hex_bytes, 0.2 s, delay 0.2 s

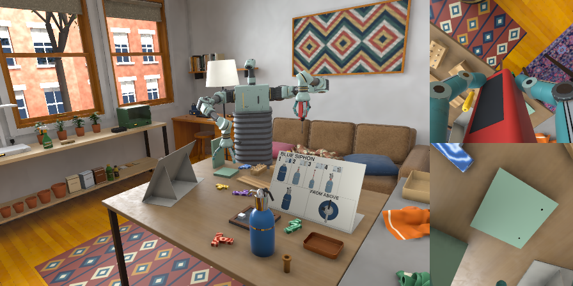R 47 604 1822, 0 100 0, -56 1 -83, 142, tips 0 -96 138, 83 48 138, -83 48 138. L 558 330 1826, -1 100 -1, 88 1 47, 40, tips 0 26 145, 26 -15 145, -24 -13 145. Base. Camera 705, -2 26 97, 100 7 0

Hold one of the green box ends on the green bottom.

80382A86E8008008000008008008008008008008008008008238C778E800800800D1B800800800800800800800800800800800800
